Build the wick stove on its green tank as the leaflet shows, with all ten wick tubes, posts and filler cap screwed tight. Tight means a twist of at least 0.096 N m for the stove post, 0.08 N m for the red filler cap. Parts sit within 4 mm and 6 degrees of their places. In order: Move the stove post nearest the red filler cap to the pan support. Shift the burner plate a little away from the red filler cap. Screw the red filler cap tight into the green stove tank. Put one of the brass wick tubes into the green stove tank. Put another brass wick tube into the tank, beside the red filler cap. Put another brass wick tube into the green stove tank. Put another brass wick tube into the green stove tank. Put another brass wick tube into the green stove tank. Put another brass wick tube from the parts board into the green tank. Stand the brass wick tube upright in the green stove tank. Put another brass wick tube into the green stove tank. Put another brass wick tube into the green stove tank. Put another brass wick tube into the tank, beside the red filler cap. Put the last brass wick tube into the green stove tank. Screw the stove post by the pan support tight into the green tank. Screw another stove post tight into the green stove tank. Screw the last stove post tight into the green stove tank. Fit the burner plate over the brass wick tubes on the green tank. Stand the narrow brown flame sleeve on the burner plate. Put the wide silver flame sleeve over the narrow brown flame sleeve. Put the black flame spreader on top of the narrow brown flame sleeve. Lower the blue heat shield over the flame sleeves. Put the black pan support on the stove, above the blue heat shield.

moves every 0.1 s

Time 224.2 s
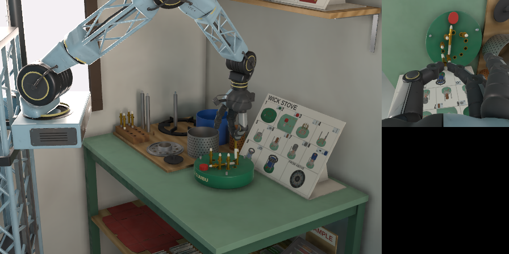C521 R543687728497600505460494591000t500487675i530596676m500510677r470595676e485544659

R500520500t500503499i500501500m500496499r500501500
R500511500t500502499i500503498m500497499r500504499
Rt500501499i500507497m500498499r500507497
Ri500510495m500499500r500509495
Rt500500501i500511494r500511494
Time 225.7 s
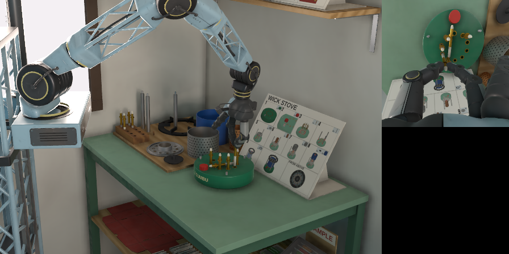C521 R544693728493599509459489590001t500486675i530620661m500511678r470620661e489550655

R499504500r500501499
R498508500r500502498
R499512500t500501500
R500515499t500501499
R499523499m500499500e510515500
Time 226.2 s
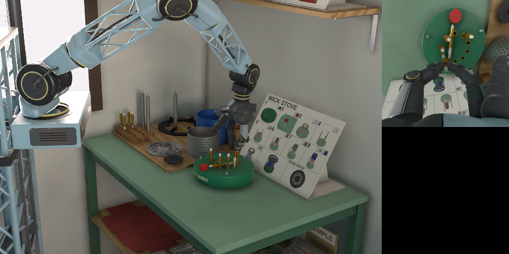C521 R544695728493599509459489590003t500486676i530619662m500512678r470620661e490551656

R499532500r500503498
R499537499i500502499m500498501r500501499
R499538498t500500501i500501500m500497502r500499500
R500527499t500503499r500499501
Rt500499500m500501500r500499501
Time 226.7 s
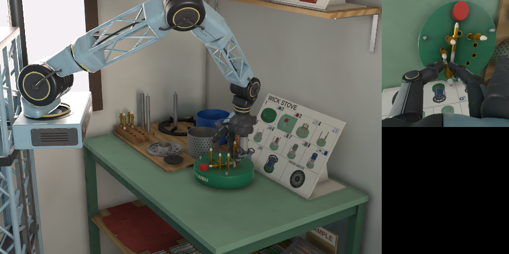C521 R544707728492599509459488590006t500485676i530620662m500514678r470620661e495558657

Rt500498500r500501500
Rt500496500m500503500
Rt500494500i500503498m500505500r500502498
Ri500504496r500503497
R499499500t500497500i500505496r500504496
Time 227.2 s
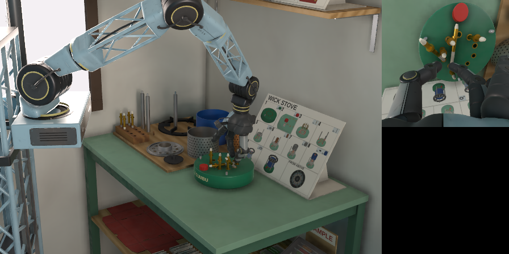C521 R543706728493599509459489590016t500479676i530620661m500518678r470619662e495558657

Rr500505496
Ri500503498
R500499500
Rr500504496
Ri500501499
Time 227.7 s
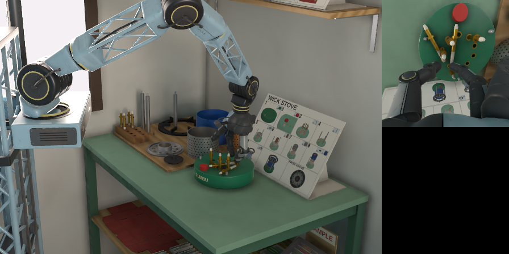C521 R543706728493599509459489590018t500478676i530623658m500519678r470622659e495557657

hold
R500497500r500504496
R500489500r500503497
R498480498501499499500t500498500m500502500
R495472494501497497500
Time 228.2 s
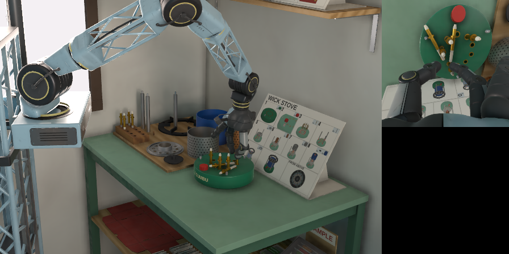C521 R543701728493599509458489590019t500478676i530623659m500520678r470621661e492554656

R491473488502495493500t500499500m500501500r500503497
R486482483504492489500
R483492479506489487500
R483498478507488487500r500503497
R483500478508489487500
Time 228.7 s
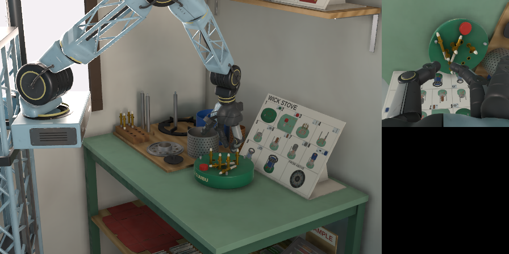C521 R536693719511598518442491581021t500477676i530623659m500521678r470619662e479539647

R483502478508489487500r500503497
R483504478509489488500r500503497
R483508478509489489500r500503497
R484513479509489490500
R486519483508491491500
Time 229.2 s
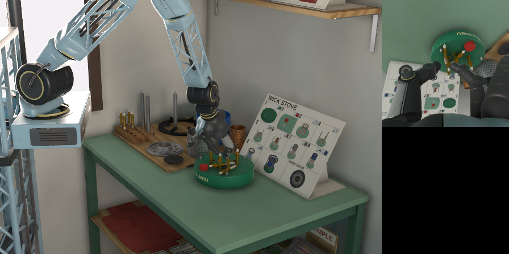C521 R528696708526589537425494566021t500477676i530623659m500521678r470616665e472532643

R491522488506494493500
R496520494503497497500r500506495
R499515496501499499500
R500507498
Rr500505496
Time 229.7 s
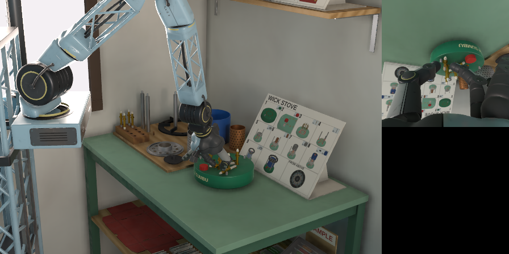C521 R525705704529585545421495561021t500477676i530623659m500521678r470618663e477536650

Rr500505496
Rr500505496
R500500500r500504496
R500500501
R500501501r500503497
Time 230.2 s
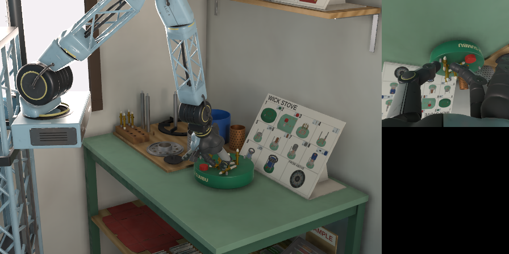C521 R525705704529585544421495561021t500477676i530623659m500521678r470622660e477536650

Rr500505496
Rr500503497
Rr500502498
hold
R501500501
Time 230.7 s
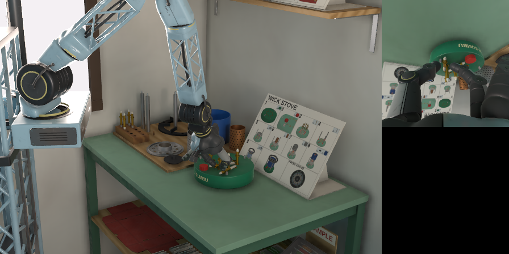C521 R525705704529585544421495561021t500477676i530623659m500521678r470624657e478536650

R502504503
R504509505500499500500
R505512506e511512503
R505513507e511512505
R504511506e510510508
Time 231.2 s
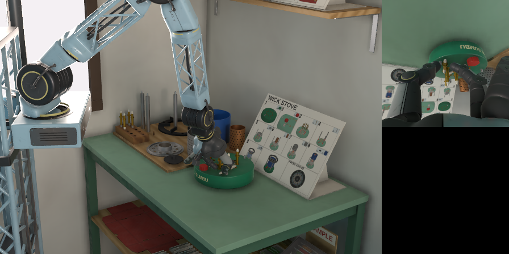C521 R527710707528585544421495560021t500477676i530623659m500521678r470625657e482541652

R503510505e509509509
R503508504
R503507504
hold
hold
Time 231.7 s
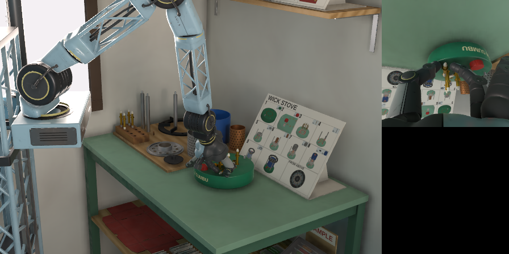C521 R529714709528585544421495561021t500477676i530623659m500521678r470625657e485544655

Rt500503500m500497500
R500501500501500500500t500505500m500495500
hold
R499501501500500500500t500506499m500495500
Rt500506499m500495500
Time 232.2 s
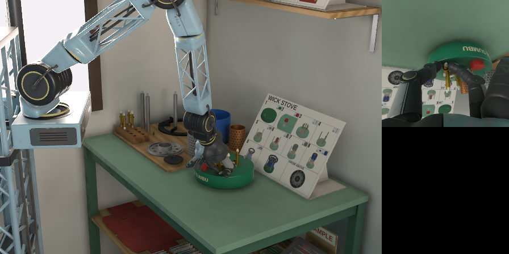C521 R529714709529585545421495561014t500479676i530623659m500516678r470625657e485544656

R499501502t500506499m500495500
Rm500495500
Rt500507499m500495500
Rm500499500
Rt500507499m500501500
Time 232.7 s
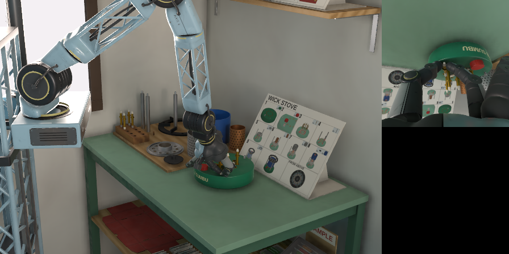C521 R529713709529585544421495561008t500481677i530623659m500512679r470625657e485543656

Rt500508499
hold
Rt500508498m500499499
Rt500509498
R498501503t500507497i500501499m500494498r500499501
R498497503t500510496i500499501m500489496r500495505
R499494503t500512495i500494505m500485494r500493506
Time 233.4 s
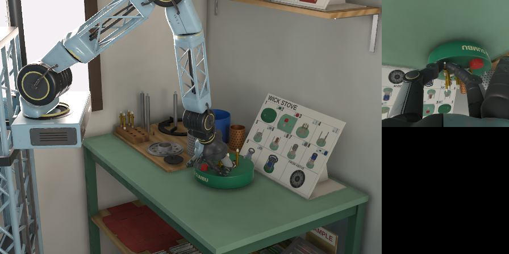C521 R529712709529585544421495561003t500485676i530622660m500511678r470622659e484543656

R500492501i500491507r500493506
R500491496i500491507r500492506
R500492489i500492506r500492506
R500490486t500507497i500492505m500491496r500492506
R499484489t500505498i500494504m500494498r500492505
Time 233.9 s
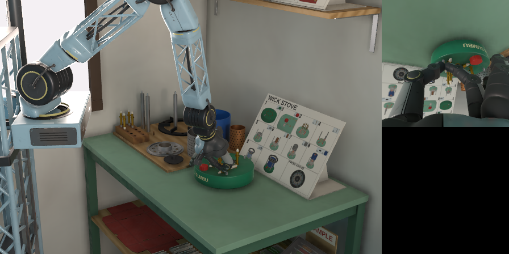C521 R529707705529585545421495561000t500488675i530608670m500507676r470611669e481540650

R499479494t500506498i500495503m500493497
R499475497t500507497i500495503m500491496r500497502
R499476497m500490496r500495503
R500478498t500507497i500496502
R500484499r500498501
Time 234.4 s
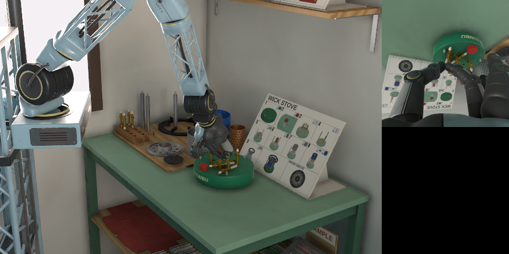C521 R529695703529585544421495561000t500489675i530602673m500507677r470602673e471533639

Rt500503499i500494503m500497499r500496502
Rt500501500i500499500m500499500r500500499
Ri500503498m500499500r500503498
Rt500501499i500507496r500506496
R497501502501501500500t500501499i500508496m500499499r500506496
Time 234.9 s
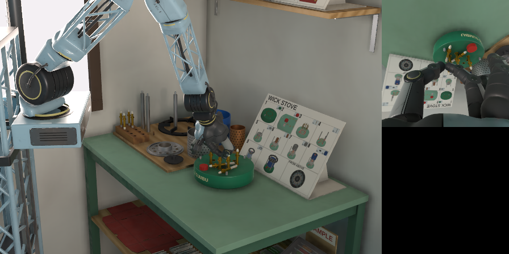C521 R529694703529585545421495561000t500488676i530604672m500508677r470605671e469533635

R494502507501504501500t500496500i500512493m500505500r500510493
R494502510501506500500t500491500i500515490m500511501r500515490
R493501512501509499500t500489500i500511491m500512501r500514490e502488546
R491502513501511499500i500507494r500511492e501491544
R489503514501511500500t500496500i500505496r500506495e502493541
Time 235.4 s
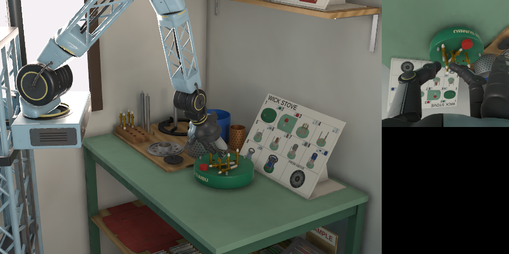C521 R524695709535583542431493572020t500478676i530617664m500520678r470623659e470528654

R489504516501512500500i500504496e503496540
R488505518501514499500i500505496e504499540
R485507520502515499500i500505496e504502538
R485510520502516499500i500505496e507506541
R485514520501516499500i500504496e510510545
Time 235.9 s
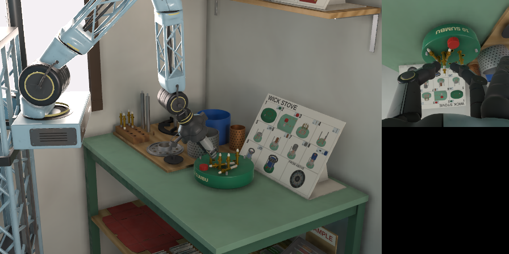C521 R517699719547582534453490588021t500477676i530623659m500521678r470624657e473529674

R489516515500511499500e511513536
R494515508500505499500i500503497e512514522
R498510501500502499500e508509510
hold
hold
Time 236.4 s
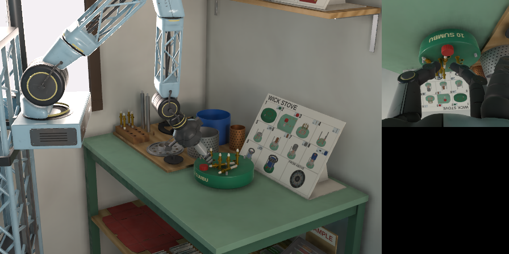C521 R515705722550581531460491591021t500477676i530622659m500521678r470624657e477534685

hold
R503505502
R506511505501500499500
R508514506
R509513505
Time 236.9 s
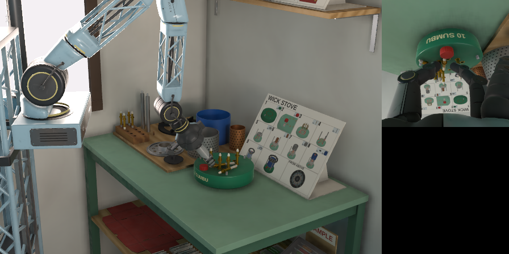C521 R518709724551580531460490591021t500477676i530622659m500521678r470624657e481538686

R507512504
R506511503
R506508503
R504506502
R502504502
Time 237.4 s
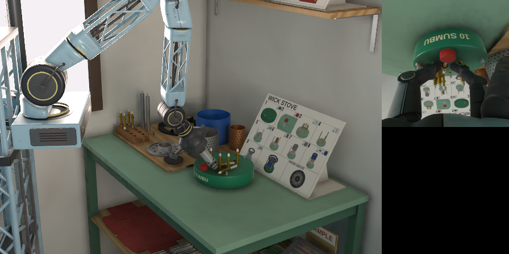C521 R521713725551580531460491591020t500478675i530622659m500521678r470624657e484543688

Rt500498501
hold
Rt500497502
hold
R499502501
R498500499t500496502
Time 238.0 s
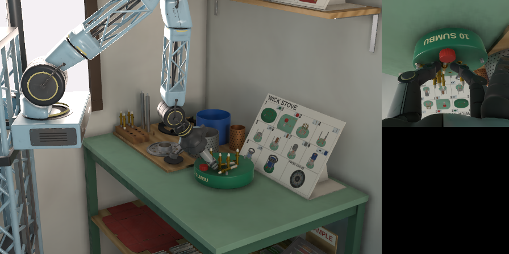C521 R521713725551580531460491591020t500478675i530622659m500521678r470624657e484543689

R496496498
R493492496501501500500t500497502
R493487496502503501500t500499500
R495485497504506502500t500503499i500502498m500498500
R497483497508511505500t500505498m500496499r500499501
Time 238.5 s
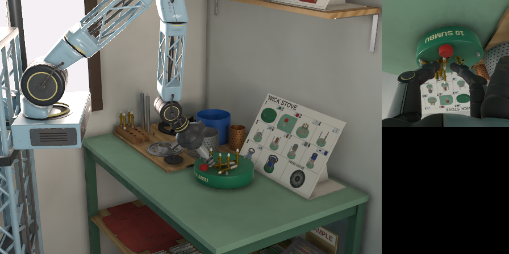C521 R518708724552580531464487593022t500475677i530622659m500521678r470624657e480538686

R498482498511517507500t500503499m500499500r500500499e490486475
R500482499514522508500i500504496
R500484501516524509500r500501499
R501487501518527511500
R501489501520529512500i500505496
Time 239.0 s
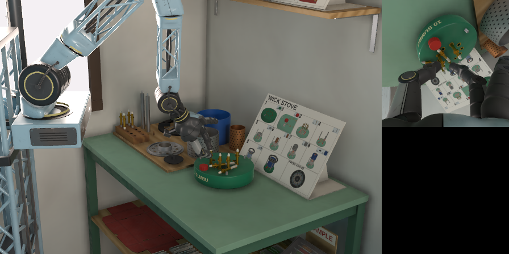C521 R518699724551580530508460591018t500478676i530621660m500520678r470625656e476532673

R502491502521531512500
R502493502522533512500i500503497
R502495503523534513500e505510464
R501497502524535513500e507514461
R501498501525535511500
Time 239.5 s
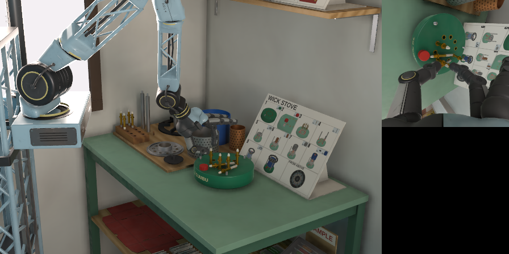C521 R518696725552580531571440536018t500478676i530625656m500520678r470625657e477535656

R500499502525536508500e514529455
R499501501526536507500
R498503500527534505500
R498503499526530503500
R498504499524527502500i500499501
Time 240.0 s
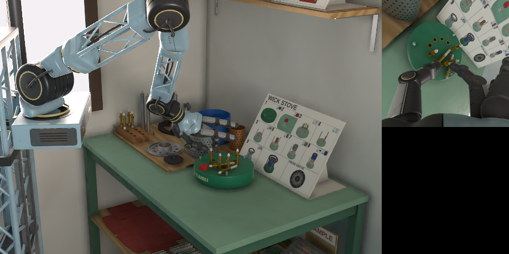C521 R518696725562572531577451459018t500478676i530625656m500520678r470625657e486555632

R497504499524525501500e516545475
R496505499524524500500e516532496
R495507500524522499500e517526508
R496508500522519498500e518527512
R497508499521517497500e518534506
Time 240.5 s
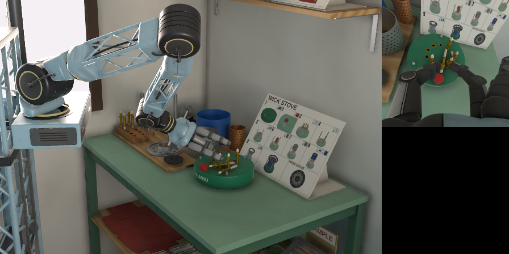C521 R517699724575559531550480416018t500478676i530624657m500520678r470625657e494573628

R496509499520516497500e516549493
R496511499519514496500
R497512499515511494500
R497513499509507492500
R497513500505504491500
